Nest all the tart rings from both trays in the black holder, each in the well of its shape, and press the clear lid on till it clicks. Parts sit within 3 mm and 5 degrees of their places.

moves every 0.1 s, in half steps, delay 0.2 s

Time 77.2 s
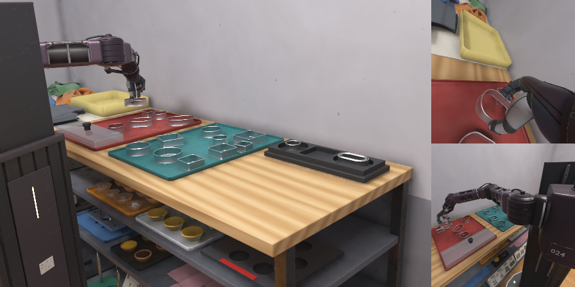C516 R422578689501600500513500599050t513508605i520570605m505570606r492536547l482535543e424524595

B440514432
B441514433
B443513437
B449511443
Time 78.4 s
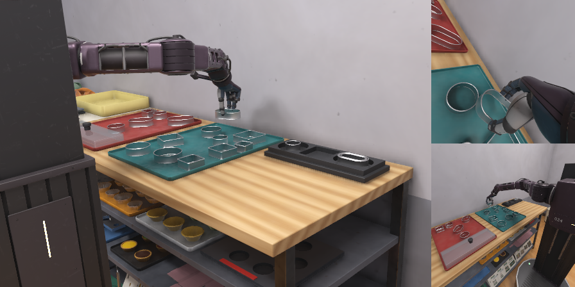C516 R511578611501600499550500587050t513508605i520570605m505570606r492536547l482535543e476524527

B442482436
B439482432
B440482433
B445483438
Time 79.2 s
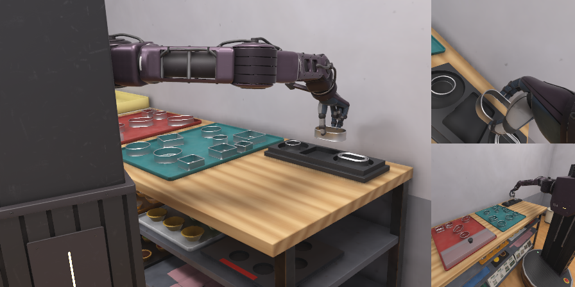C516 R577578530500600500575500566050t513508605i520570605m505570606r492536547l482535543e516524464

hold
hold
hold
hold
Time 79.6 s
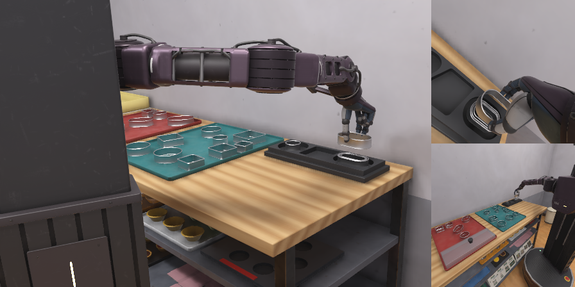C516 R580578525500600500577500564050t513508605i520570605m505570606r492536547l482535543e518524460

hold
hold
hold
R500500498
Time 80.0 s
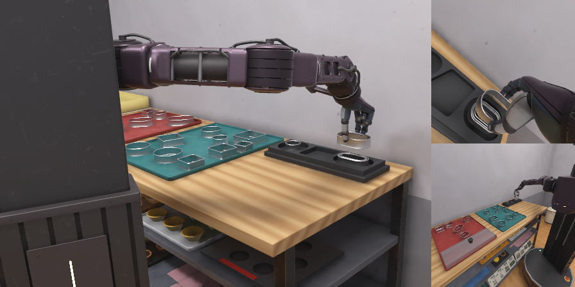C516 R580578524500600500577500564050t513508605i520570605m505570606r492536547l482535543e518524460

R502504494
R502504494
R498504498
hold
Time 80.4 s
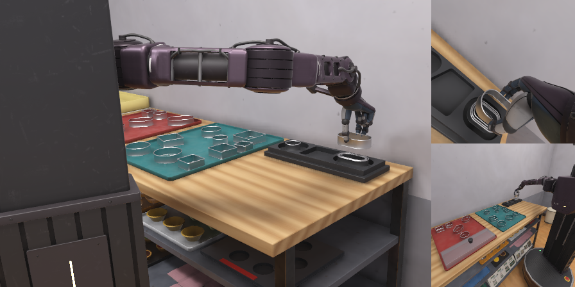C516 R581579524500600500577500564050t513508605i520570605m505570606r492536547l482535543e518524460

hold
hold
R492512504494500496500
R490526507490498491500
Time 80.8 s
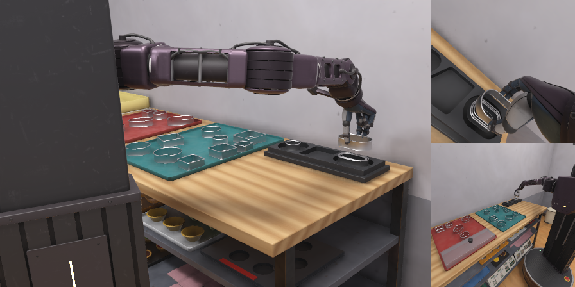C516 R581579523500600500577500564050t513508605i520570605m505570606r492536547l482535543e518525460

R490532507
R494526506496500496500
R496518502
R498512500
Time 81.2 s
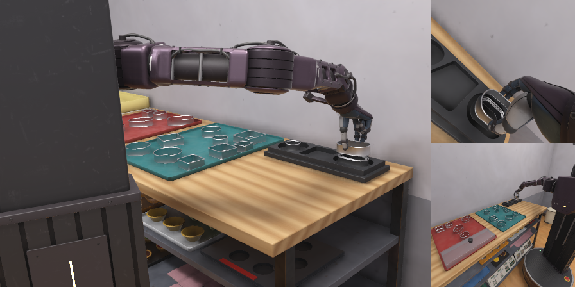C516 R580585524504600495576500565050t513508605i520570605m505570606r492536547l482535543e518525461

R498506498t500513499i499494500m501493499r499501500
R500504498
R498506500
R498508502
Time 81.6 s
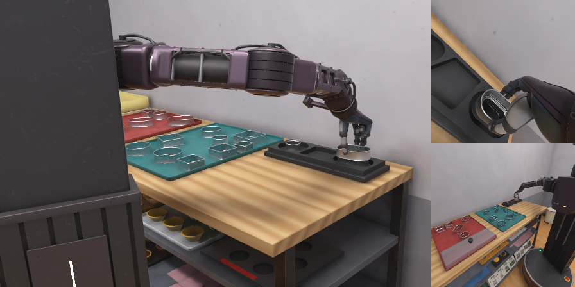C516 R580587524504600495576500565050t513508605i520570606m506570606r491536547l482535543e518526461

R496506502
hold
R496500502
hold
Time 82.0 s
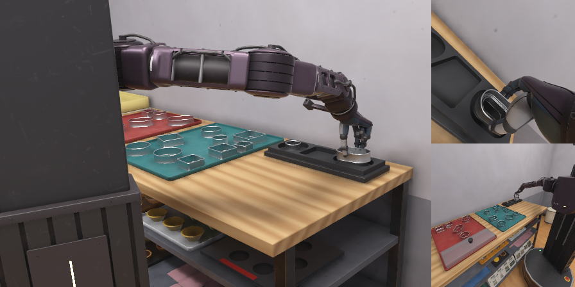C516 R580588524504600495576500565050t512508605i520570606m506570606r491536547l482535543e518527461

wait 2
R500508500506500504500
R500516498510502507500
R500520498
R498516500
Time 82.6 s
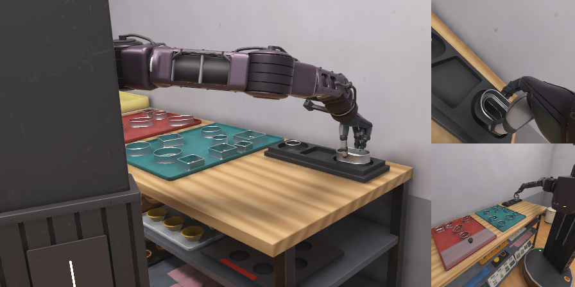C516 R580590524502600499577499564050t512508605i520570606m506570606r491536547l482535543e518528461

R498510500
hold
hold
hold
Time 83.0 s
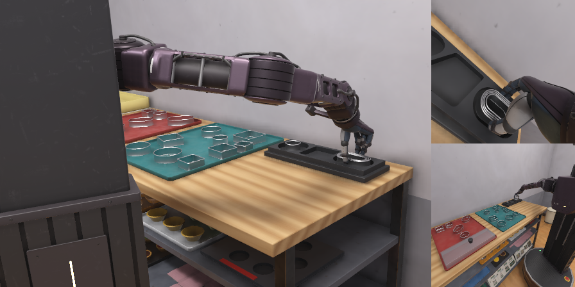C516 R580592524501600500577499564051t512508605i520571606m506571606r491536547l482535543e518530461

hold
R496500502t501510500i499495500m499495499
Rt500503500i500498500m500498500
Rt500499500i500501500m500501500
R498494502t500496500i500503500m501503500
R498474502t500494500i500505500m500505500
R496452506t500488500i500511500m500511500r500498502l501498502
R489440523502496502500t501492500i500508500m499509500r500499502l501498503
R482450541502492502500m499505500r500498506l500499503
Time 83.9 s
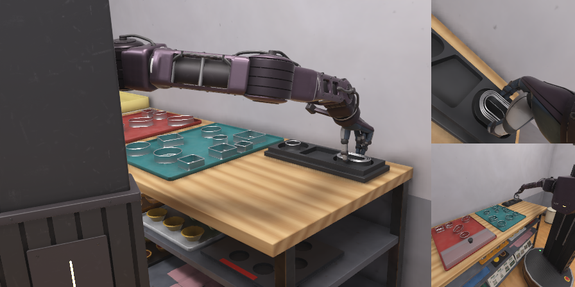C516 R580586524501600500577499564067t512499605i520579606m506579606r491535548l482534544e518528461

R484484545502492502500r500499504l500499505
R488518533
R493528516500498500500r500500502
R496514506500498500500
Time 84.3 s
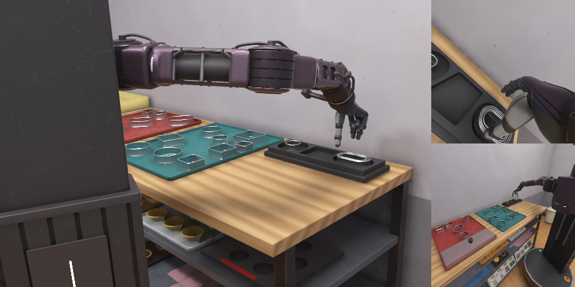C516 R578585531500600501574500567072t513497605i520581606m505581606r491534553l482533549e519526464

Rr500500502l501500501
hold
Rr500500502
hold
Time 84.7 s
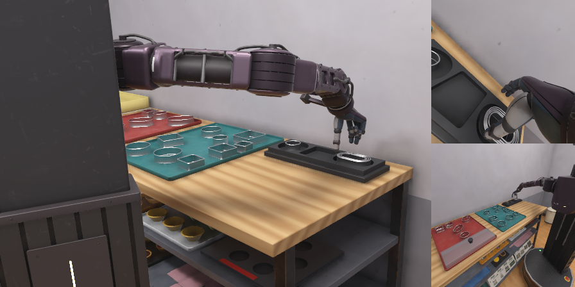C516 R578586532500600501574500568072t513497605i520581606m505581606r491534555l482532550e519527465

hold
B502501504
B510504515
B520508532
B530512549
B538515562
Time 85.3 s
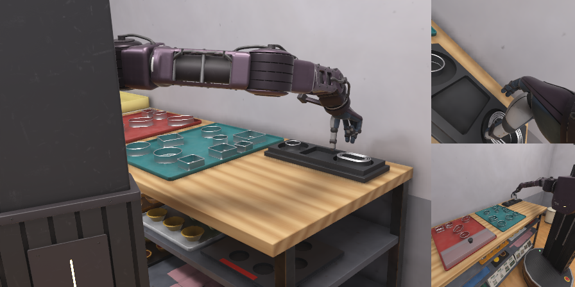C516 R573586540499600501571500571072t513497605i520581606m505581606r491534556l482532550e517527472

B543518570
B544519572
B542519571
B539517565
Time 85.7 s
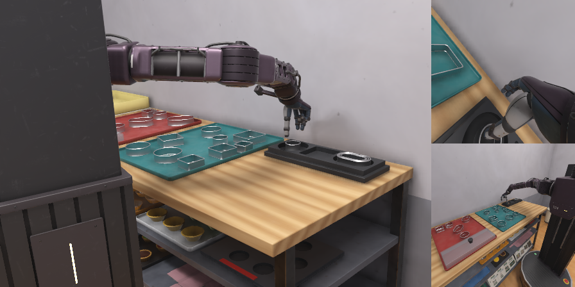C516 R537586588500600500554500584072t513497605i520581606m505581606r491534556l482532550e501527504

B532513554
B523509537
B513505521
B507502511
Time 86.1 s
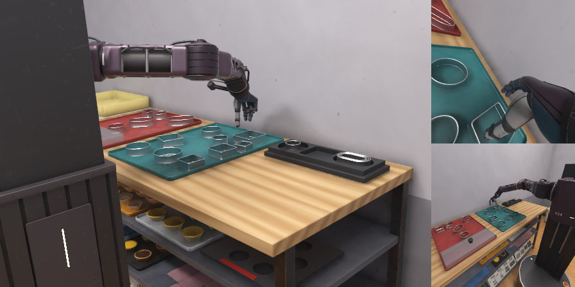C516 R511586613500600500543500590072t513497605i520581606m505581606r491534556l482532550e483527528

B510499517
B521499533
B532499550
B541500562
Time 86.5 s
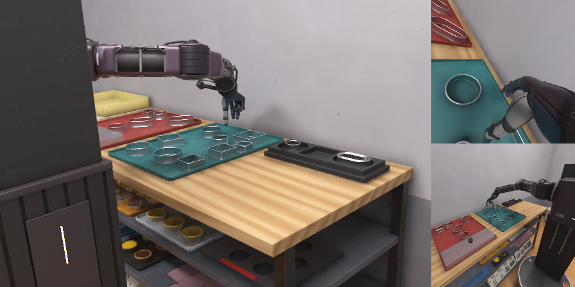C516 R498586625499600501536500593072t513497605i520581606m505581606r491534556l482532550e477527537

B546500570
B548501572
B546501571
B541500565
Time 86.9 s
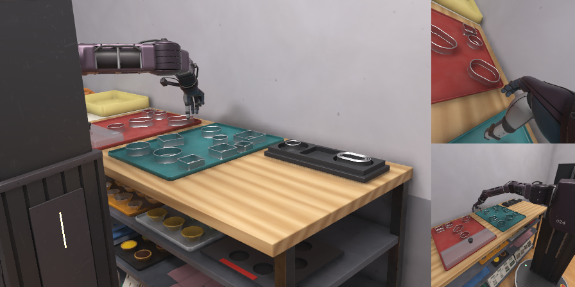C516 R455586658499600500517500599072t513497605i520581606m505581606r491534556l482532550e453527566

B533500553
B525500538
B514500520
hold
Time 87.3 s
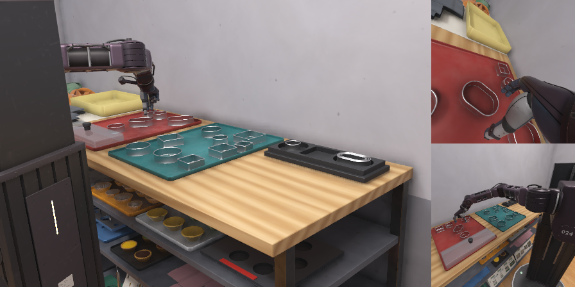C516 R424586675500600500504500600072t513497605i520581606m505581606r491534556l482532550e430527586

hold
hold
hold
hold
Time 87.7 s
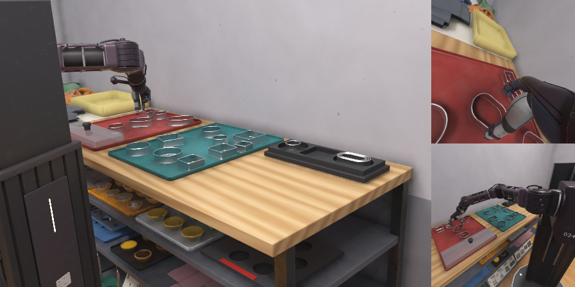C516 R422586676499600500503500600072t513497605i520581606m505581606r491534556l482532550e428527587

R500522502
R504542502500500498500
R504550502
R500540500
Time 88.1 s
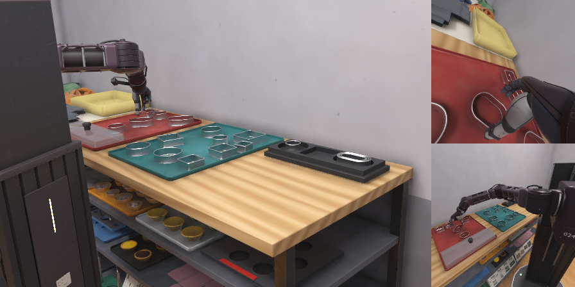C516 R422591676500600500503500600072t513497605i520581606m505581606r491534556l482532550e428529588

R498524500
hold
hold
R496498498
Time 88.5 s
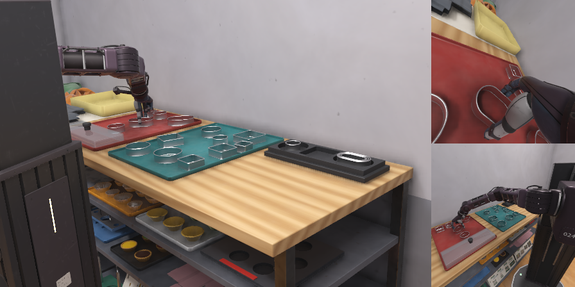C516 R422595677500600500503500600072t513497605i520581606m505581606r491534556l482532550e427531589

hold
hold
R498484498
R498468498
R498456498
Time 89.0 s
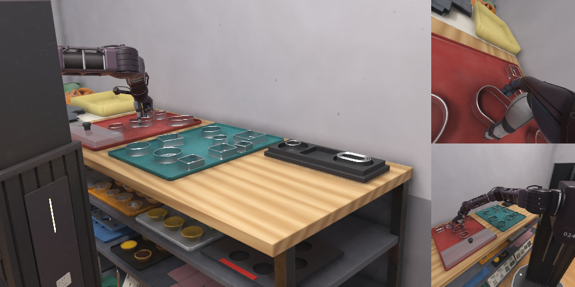C516 R422595677500600500503500600072t513497605i520581606m505581606r491534556l482532550e427531589

R496456498
R496468500
R496484500
R498494500
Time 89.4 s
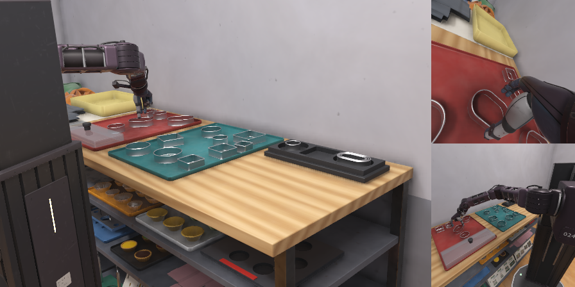C516 R422587676500600500503500600072t513497605i520581606m505581606r491534556l482532550e428527588

hold
hold
hold
R494520500
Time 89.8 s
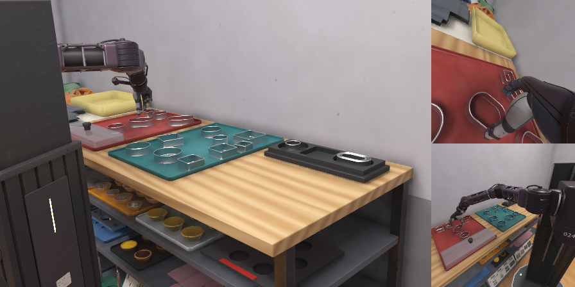C516 R422586677500600500503500600072t513497605i520581606m505581606r491534556l482532550e428527588

R490540499
R490548499
R494538500
R496520500
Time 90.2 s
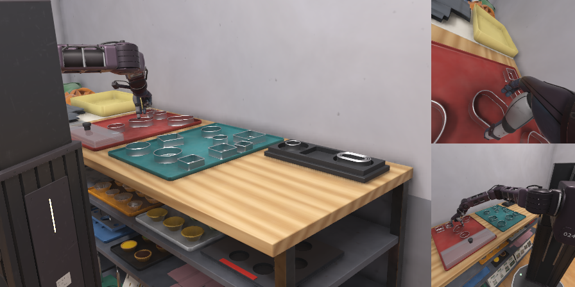C516 R421593677500600500503500600072t513497605i520581606m505581606r491534556l482532550e427529589

hold
R498500498
hold
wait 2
Rt500505500i500496500m500495500
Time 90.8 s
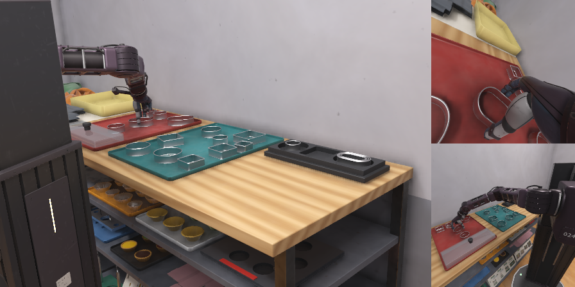C516 R421595677500600500503500600067t513500605i520580606m505579605r491534556l482532550e427530590

Rt500503501i500501500m500500499
Rt500506500i500498500m500498499r500500499l500500499
Rt499503500i500497500m500495500r501500500l500501500
Rt499507499i500491499m500495500
Rt500502499i500497499m500495500l500500501
Rt500499500i500496500m500495500
Rt500503500i500500501m500498500r499500500
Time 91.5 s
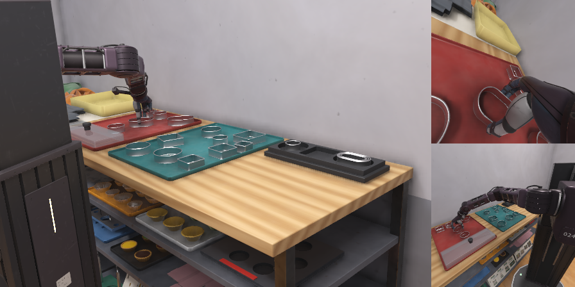C516 R421596677500600500503500600059t513503604i520575605m505575605r492534556l482533550e427530590

Rt500509501i500497501m500497500r499500498l500500498
Rt501515500i500496500m500497499l501500498
R496494498t501512500m500496499r500500497
R496478498i500494500m500494500l501500498
R498456498t500511500m500493500r500500498
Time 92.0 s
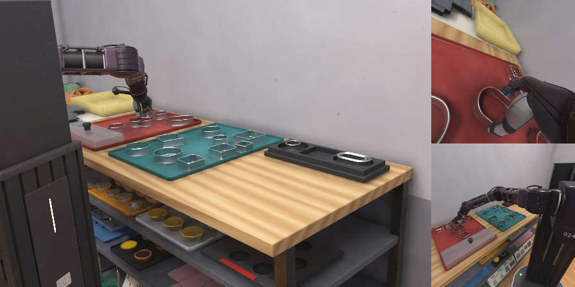C516 R421595677500600500503500600057t513505605i520575605m505575605r492534554l483533549e427530590

R498428498r500500498l500500498
R502414494500502500500i499494500r500500498l500500498
R519428477500510500500e516474469
R540456456500518500500m500494499r500500498l500500498e522480455
